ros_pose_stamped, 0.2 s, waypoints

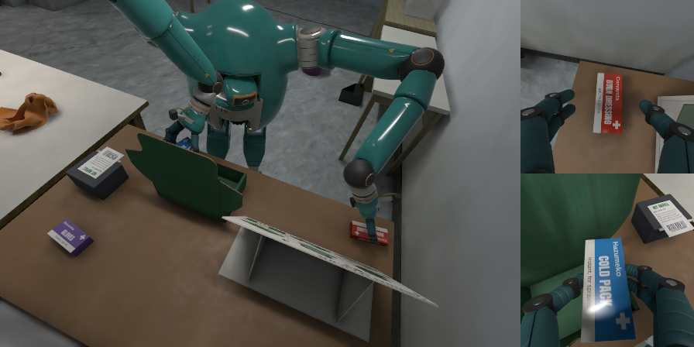R 342 -163 140, 45 -43 -78, -68 -74 2, 49, tips 0 -36 145, 12 30 146, -12 31 146. L 515 453 74, 11 53 -84, 98 -22 -1, 92, tips 0 55 146, 12 -54 147, -12 -54 147. Base. Camera 848 49 702, -62 7 -78, -1 100 9
right_pose: {position: {x: 0.3420, y: -0.1631, z: 0.1402}, orientation: {x: 0.880, y: -0.339, z: 0.306, w: 0.129}}
right_gripper: {position: 0.0492}
right_thumb: {thumb_x: 0.0000, thumb_y: -0.0360, thumb_z: 0.1451}
right_index: {index_x: 0.0115, index_y: 0.0301, index_z: 0.1463}
right_middle: {middle_x: -0.0115, middle_y: 0.0305, middle_z: 0.1464}
left_pose: {position: {x: 0.5148, y: 0.4529, z: 0.0736}, orientation: {x: -0.749, y: -0.599, z: -0.219, w: 0.180}}
left_gripper: {position: 0.0918}
left_thumb: {thumb_x: 0.0000, thumb_y: 0.0551, thumb_z: 0.1459}
left_index: {index_x: 0.0115, index_y: -0.0538, index_z: 0.1466}
left_middle: {middle_x: -0.0115, middle_y: -0.0538, middle_z: 0.1466}
base: {forward: 0.0000, left: 0.0000, turn_left: 0.000}

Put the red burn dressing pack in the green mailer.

right_pose: {position: {x: 0.3563, y: -0.1484, z: 0.1396}, orientation: {x: 0.901, y: -0.274, z: 0.320, w: 0.103}}
right_gripper: {position: 0.0346}
right_thumb: {thumb_x: 0.0000, thumb_y: -0.0010, thumb_z: 0.1330}
right_index: {index_x: 0.0115, index_y: -0.0004, index_z: 0.1364}
right_middle: {middle_x: -0.0115, middle_y: 0.0019, middle_z: 0.1374}
left_pose: {position: {x: 0.5149, y: 0.4527, z: 0.0740}, orientation: {x: -0.749, y: -0.599, z: -0.219, w: 0.179}}
left_gripper: {position: 0.0923}
left_thumb: {thumb_x: 0.0000, thumb_y: 0.0556, thumb_z: 0.1457}
left_index: {index_x: 0.0115, index_y: -0.0544, index_z: 0.1461}
left_middle: {middle_x: -0.0115, middle_y: -0.0544, middle_z: 0.1461}
